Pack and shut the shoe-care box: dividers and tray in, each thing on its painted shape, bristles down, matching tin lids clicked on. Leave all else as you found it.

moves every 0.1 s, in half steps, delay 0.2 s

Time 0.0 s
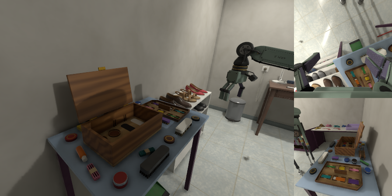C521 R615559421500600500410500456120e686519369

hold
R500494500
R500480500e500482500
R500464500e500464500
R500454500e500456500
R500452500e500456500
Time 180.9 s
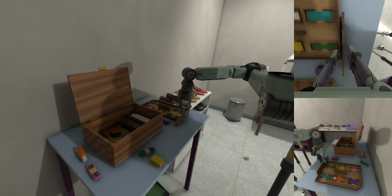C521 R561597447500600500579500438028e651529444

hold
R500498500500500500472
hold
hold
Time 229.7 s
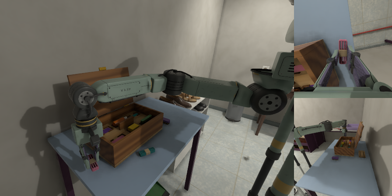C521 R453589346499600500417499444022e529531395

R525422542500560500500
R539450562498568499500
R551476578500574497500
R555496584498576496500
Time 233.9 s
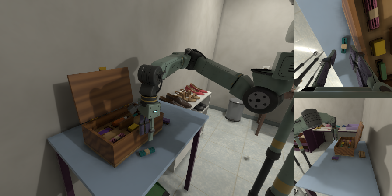C521 R503586371500600500452500588038e559514441

hold
hold
R500500500
R500504500
R502522501
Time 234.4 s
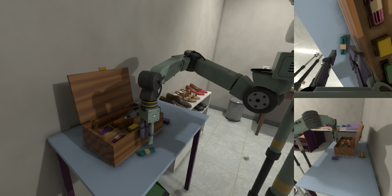C521 R503588372500600499454500589038e559515442

R503542500501500498500
R502556501
R502558501
R502550501
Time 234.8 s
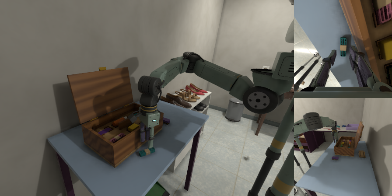C521 R504594372500600500454500589038e559517442

R500536500
R500520500
R500508500
R500500500
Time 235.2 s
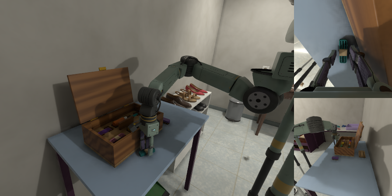C521 R504604372501600500454500589038e557522442

R500498500500500500475
hold
R500500500
hold
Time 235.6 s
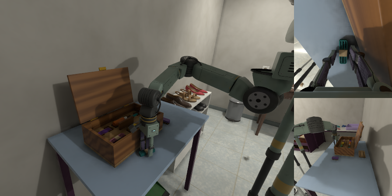C521 R504605372500600500454500589034e557522442

hold
hold
hold
hold
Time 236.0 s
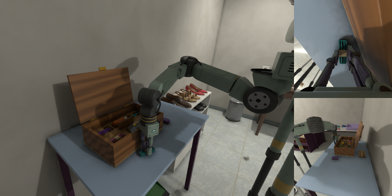C521 R504605372500600500454500589022e557522442

hold
hold
R500480500
R502460501
R509448505500496500500
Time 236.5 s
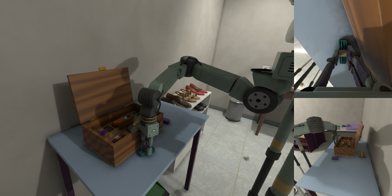C521 R504603372500600500454500589022e557522442

R516442509499490502500
R520424523497482503500
R518408537497476503500
R504410556497476500500
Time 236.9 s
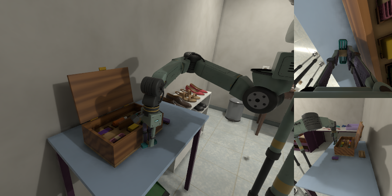C521 R506592374499600499449500586022e560517444

R487422573497476500500
R469446592498480499500
R455474601500484500500
R447492608501486498500
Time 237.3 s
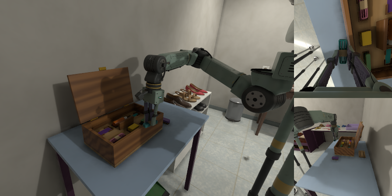C521 R506574387498600497435501576022e572511450

R443502609503486500500
R444510605503486500500
R447516602506488500500
R453528589506490500500
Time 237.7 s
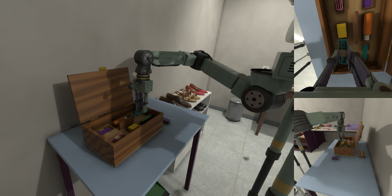C521 R493572413499600496426502567022e575516454

R460538574506490500500
R471540552504492501500
R481536531503494500500
R491520513
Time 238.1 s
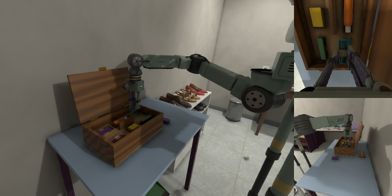C521 R485578428501600499422501562022e572520453

hold
hold
hold
R500520500502502501500
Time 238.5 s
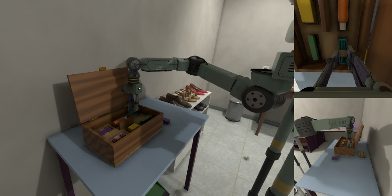C521 R483581431501600500420501561022e570523453

R501538498500502503500
R503540500499502502500
R502530501
R500518500
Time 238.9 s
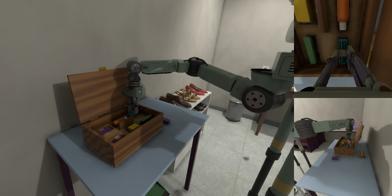C521 R483587431500600500421500561022e571525454

hold
hold
hold
hold
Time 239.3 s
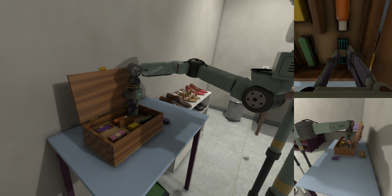C521 R484589431500600500421500562022e571526454

R500504500
R498502499
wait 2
R500506497
hold
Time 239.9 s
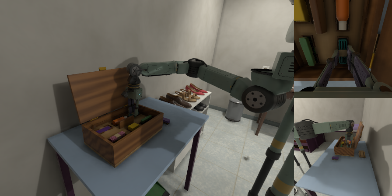C521 R483589431500600500421500562022e571526454

R501506496
R503506497
R504506498
R503504500
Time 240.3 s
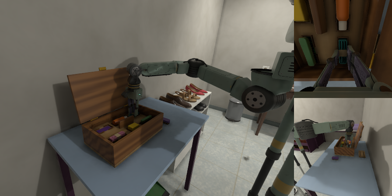C521 R483589431500600501421499562022e571526454

R502504501
hold
R500506503
R497506503
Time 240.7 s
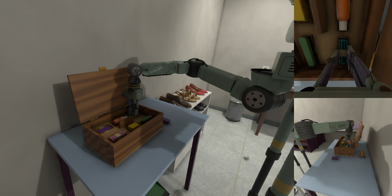C521 R484589431500600500421500562022e571526454

R496506502
R496506499
R494504498
R497504497
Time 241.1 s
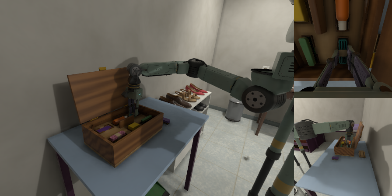C521 R484589431500600500421500562022e571526454

R498506496
R502506494
hold
R503506497
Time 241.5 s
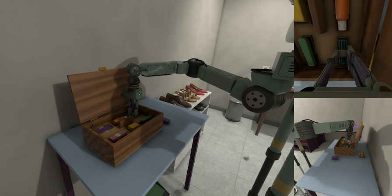C521 R483589431500600501421500562022e571526454

R503506500
hold
R500506500
hold
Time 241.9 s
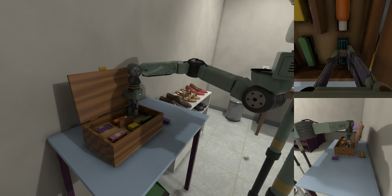C521 R484589431500600501421499561022e571526454

hold
hold
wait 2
R500488500
R500470500
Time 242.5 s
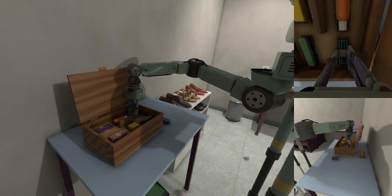C521 R484589431500600500421500562022e571526454

R500464500
R500468500
R498480499
hold
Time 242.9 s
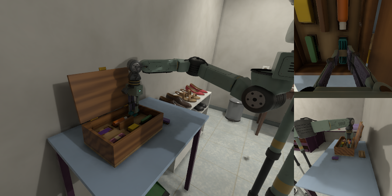C521 R484583431499600500421500562022e571524454

R500500500
hold
R500502500
R500518500
R500534500
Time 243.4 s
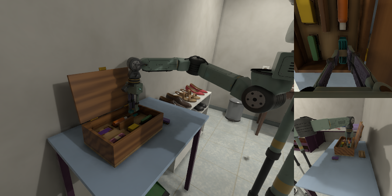C521 R484582431500600500421500562022e571523454

R500538500
R500530500
R500516500
R500510500500498500500
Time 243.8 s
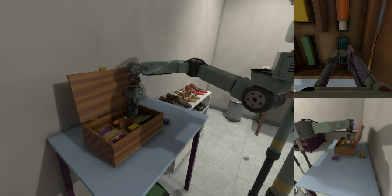C521 R484588431500600500421500562022e571526454

hold
hold
hold
R500504500500500500510
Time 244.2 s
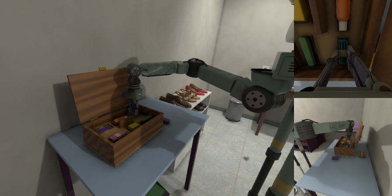C521 R484589431500600500421500561022e571526454

R500504500500500500506
hold
hold
hold
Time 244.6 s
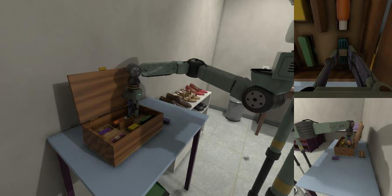C521 R484590431500600501421500561028e571526454

hold
R500480500498500499510
R503460500500504500500
R517448502500518500500
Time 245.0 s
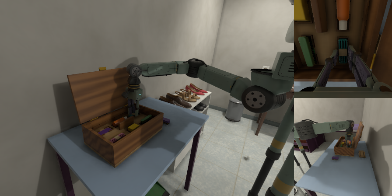C521 R484588431501600500421501561028e571526454

R537448503500536500513
R562450508500558500500
R582458515500574500512
R598474524498586499500
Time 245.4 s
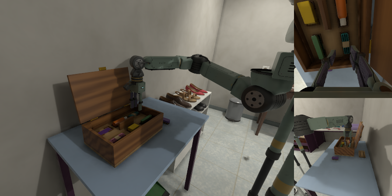C521 R489578431500600500434500575045e575520455

R607492529497590497500
R607508529497590497500e607486523
R603520525498590499500e603516525
R588540514498584499500e585526520
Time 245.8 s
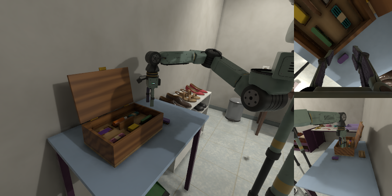C521 R511574437500600500492500600054e595512461

R569556506498576499500e565516511
R545552499498554499500e541506504
R530542499500534497500e526508504
R514524499501516498500
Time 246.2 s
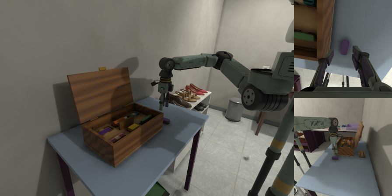C521 R529584439499600499553501585054e616515465

R504508498500504500500
hold
hold
R499522502501500498500
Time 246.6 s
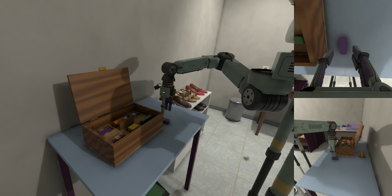C521 R531587439500600499559501581054e617516465

R500544503
R502556501
R500556500
R500548500
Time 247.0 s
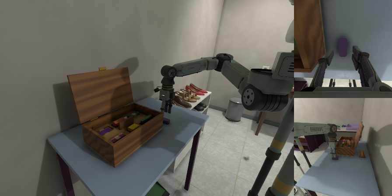C521 R531595439501600500559500581054e616520466

R501538498
R502520501
R500504500
hold
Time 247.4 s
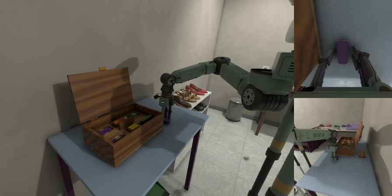C521 R531603439500600500559500581054e615523467

R500500500500500500468
hold
hold
hold
hold
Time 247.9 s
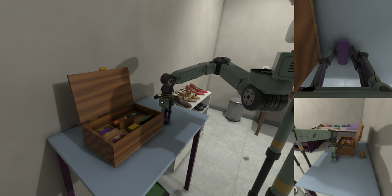C521 R531603439500600500559500581044e615523467

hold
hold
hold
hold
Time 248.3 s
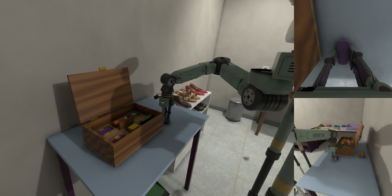C521 R531603439500600500559500581031e615523467

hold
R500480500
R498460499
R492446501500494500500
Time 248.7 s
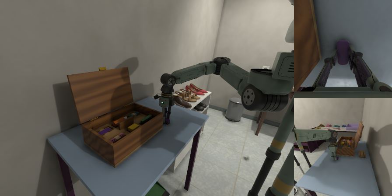C521 R531603439500600500559500581031e615523467

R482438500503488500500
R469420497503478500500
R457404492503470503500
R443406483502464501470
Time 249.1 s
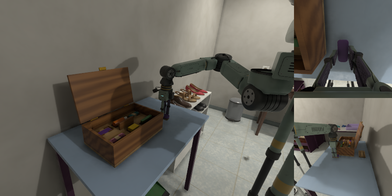C521 R528590439500600501554499584032e615518465

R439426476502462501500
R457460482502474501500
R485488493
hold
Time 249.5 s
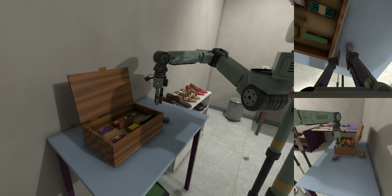C521 R516572435498600502529498596009e603511462

R502502501500500500540
R513514506500498500540
R529532512498498499540
R546550521497498497540
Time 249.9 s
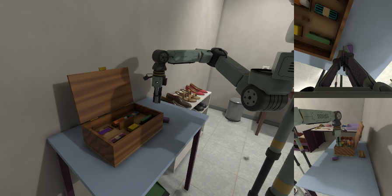C521 R516572435498600502528498596000e603511462

R554560526497496497540
R549552523498496499537
R537540516498498499500
R520522507
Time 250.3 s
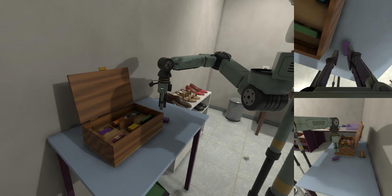C521 R528584440500600501526500597035e614517465

hold
hold
R502522501
R502546504500498500500
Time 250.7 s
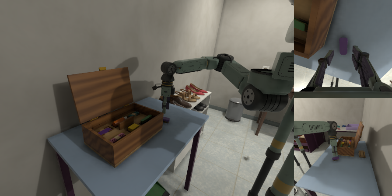C521 R530587441500600500526500597054e617518466

R500556503
R502558501
R502550501
R500538500
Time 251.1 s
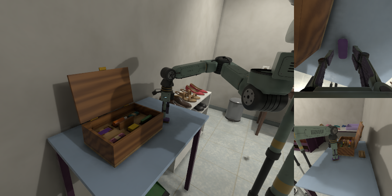C521 R531598442500600500525500597054e616524467

R500520500500500500500
hold
hold
R500498500500500500468
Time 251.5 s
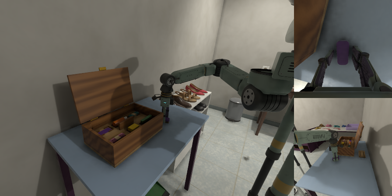C521 R531603442500600500525500597054e616526467

hold
hold
hold
hold
hold
